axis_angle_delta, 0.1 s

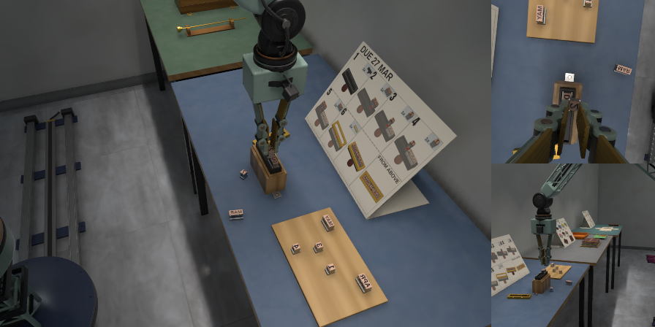R 868 -118 163, 0 -2 -100, -100 5 0, 14. Camera 586 -728 818, 23 64 -74, 94 -33 0

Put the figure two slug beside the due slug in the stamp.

position: 1.0 2.8 -1.0; rotation: 0.48 -0.16 0.86 2.0; gripper: 0.0
